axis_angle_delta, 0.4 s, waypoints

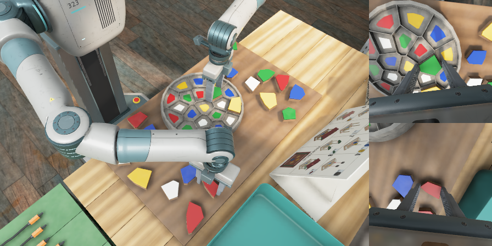R 756 -91 39, 0 0 -100, 98 22 0, 58. L 533 177 65, 0 0 -100, -24 97 0, 65. Base. Camera 917 -363 879, -38 38 -84, 71 70 0

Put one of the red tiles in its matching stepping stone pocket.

right position: 0.0 0.0 0.8; rotation: 0.95 -0.29 0.09 0.1; gripper: 4.8
left position: 0.0 0.0 0.4; rotation: 0.99 -0.01 0.15 0.1
base: 0.0 0.0 0.0
